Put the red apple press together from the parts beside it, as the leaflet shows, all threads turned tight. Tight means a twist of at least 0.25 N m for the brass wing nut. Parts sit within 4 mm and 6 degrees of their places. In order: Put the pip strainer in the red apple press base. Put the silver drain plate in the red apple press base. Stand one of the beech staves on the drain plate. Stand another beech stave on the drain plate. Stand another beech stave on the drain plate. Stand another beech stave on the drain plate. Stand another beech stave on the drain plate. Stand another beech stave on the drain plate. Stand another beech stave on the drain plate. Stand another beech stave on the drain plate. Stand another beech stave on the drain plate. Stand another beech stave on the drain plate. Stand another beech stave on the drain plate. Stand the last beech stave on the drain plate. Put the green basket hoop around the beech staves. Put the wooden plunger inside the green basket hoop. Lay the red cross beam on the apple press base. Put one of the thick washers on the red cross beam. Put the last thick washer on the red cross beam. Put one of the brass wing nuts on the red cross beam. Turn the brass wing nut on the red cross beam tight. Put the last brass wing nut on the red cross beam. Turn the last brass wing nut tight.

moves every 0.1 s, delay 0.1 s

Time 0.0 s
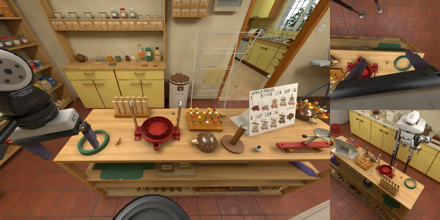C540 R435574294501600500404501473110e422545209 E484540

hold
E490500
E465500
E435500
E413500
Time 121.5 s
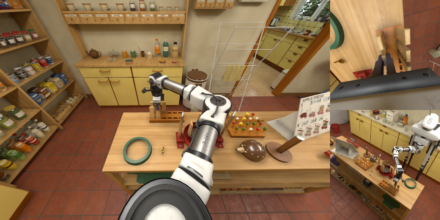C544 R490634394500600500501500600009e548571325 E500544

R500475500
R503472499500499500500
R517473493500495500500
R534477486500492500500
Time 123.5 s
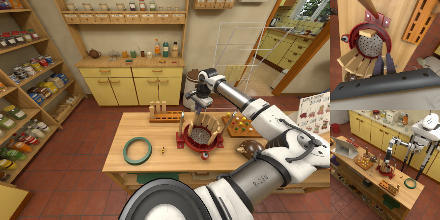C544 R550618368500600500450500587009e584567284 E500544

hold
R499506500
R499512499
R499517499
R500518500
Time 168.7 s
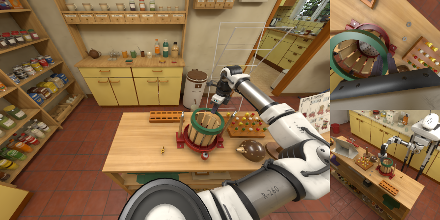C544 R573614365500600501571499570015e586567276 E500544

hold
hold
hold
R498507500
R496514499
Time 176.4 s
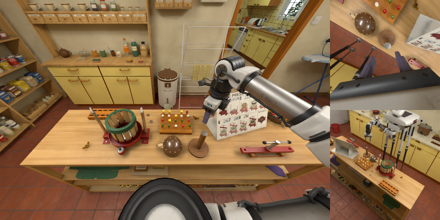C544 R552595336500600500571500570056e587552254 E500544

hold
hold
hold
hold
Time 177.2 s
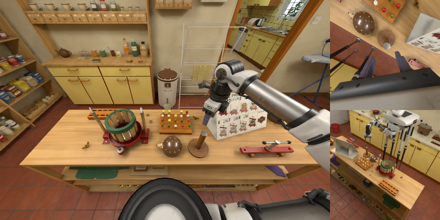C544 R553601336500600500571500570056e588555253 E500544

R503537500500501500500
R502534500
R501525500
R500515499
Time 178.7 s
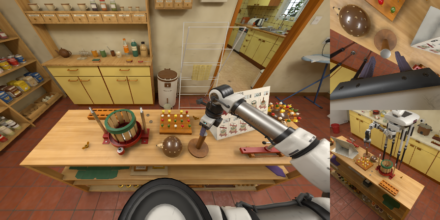C544 R555623336500600500572500569056e590566253 E500544

R500532500
R500531500
R500527500
R499521500
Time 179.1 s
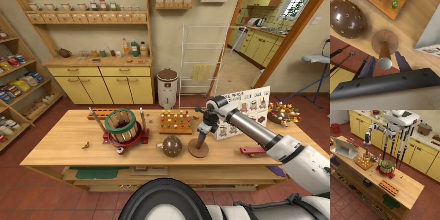C544 R555637336500600500572500569056e591573254 E500544

R500512500
R500506500
hold
hold
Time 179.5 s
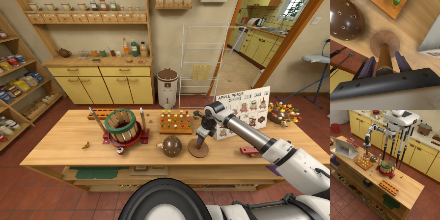C544 R555642336500600500572500569056e591574254 E500544

R500500500500500501460
R500500500500500501460
R500500500500500500460
R500499500500500500460
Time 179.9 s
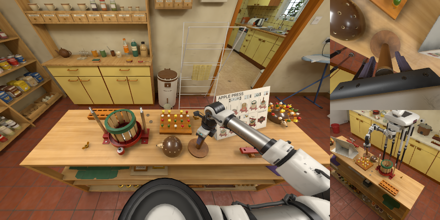C544 R555642336500600500572500569046e591575254 E500544

R500500500500500500461
hold
hold
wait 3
R500491500
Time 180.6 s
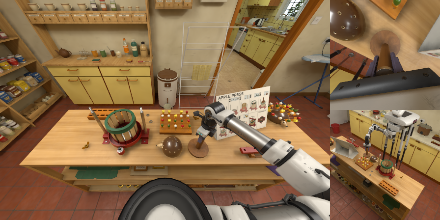C544 R555642336500600500572500569032e591575254 E500544

R500481500
R498469500
R496458500
R491453499500499499500
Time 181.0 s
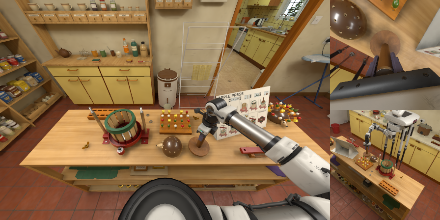C544 R554632336500600500572500569032e591568254 E500544

R485453498500498499500
R477456497500497500500e496482508
R469459497500496500500e495482512
R460464496500495500500e493479518
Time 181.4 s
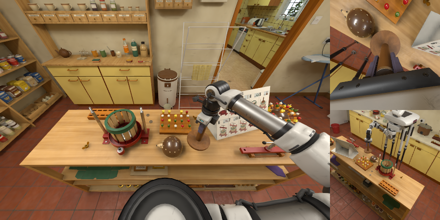C544 R546612335500600500570500572032e589559257 E500544

R453468495500494500500e491478523
R447475494500494500500e489479527
R443480494500493500500
R441482494499493500500
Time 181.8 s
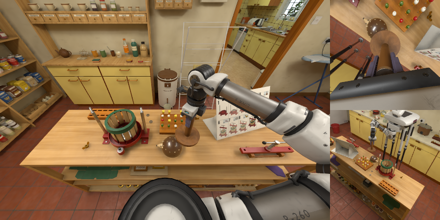C544 R525599333500600500563500578032e584549269 E500544

R441482494499493501500
R441482495500493501500e478491547
R441482498501493500500e474494551
R440482501500492500500e466493553
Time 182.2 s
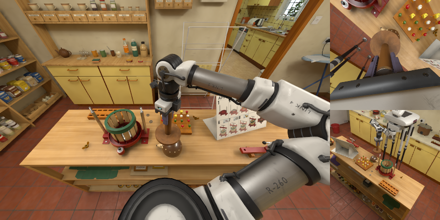C544 R498591331500600500554500584032e574544289 E500544

R440482503500492500500e461496554
R441481507500493501500e456493548
R442481512500493501500e452496546
R444482518500493500500e448501544
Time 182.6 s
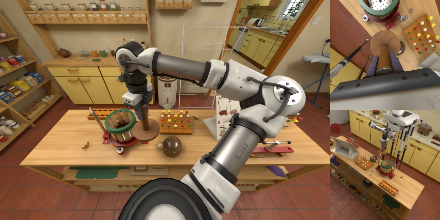C544 R472583334500600499544500590032e554541310 E500544

R446483525501493500500e446497536
R450485533501493500500
R455489538501493501500
R461501539501494501500
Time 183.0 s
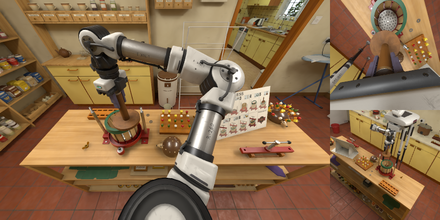C544 R449576345501600499534500594032e531540324 E500544

R467515535500495501500
R477530525500497500500
R487538515501498500500
R496533507
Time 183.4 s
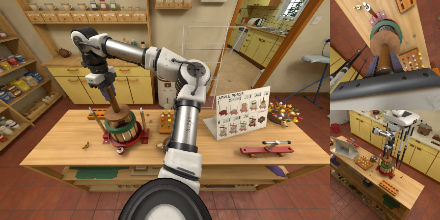C544 R437585358501600499528500596032e520545330 E500544

R501522503
R501511501
R501505500
hold
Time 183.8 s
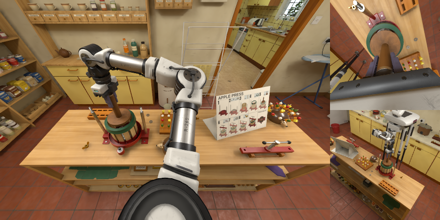C544 R436594359500600500528500596032e521548331 E500544

R501500500
hold
hold
R499507500
R498516500
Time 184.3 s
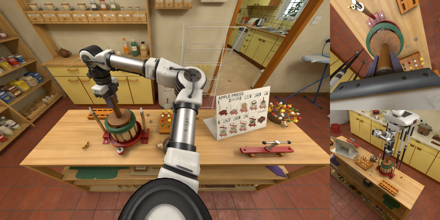C544 R436594359500600500528500596032e521549331 E500544

R499528500
R500537499
R500542499
R500542500
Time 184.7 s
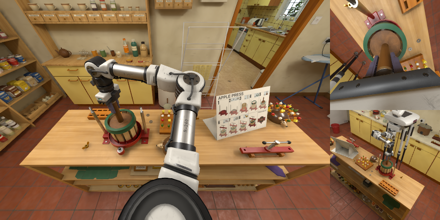C544 R436608359500600500528500596032e522556333 E500544

R500542500
R500539499
R500529499
R500519499499500501500
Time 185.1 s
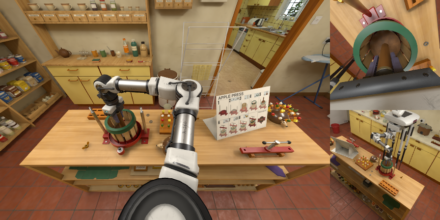C544 R436626359501600500528499596032e523563335 E500544

R500510500
R500504500
hold
hold
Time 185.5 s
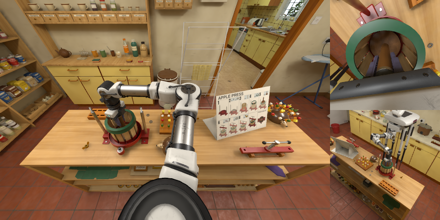C544 R436630359500600500528500596032e523565335 E500544

R500502500500500500518
hold
hold
hold
hold
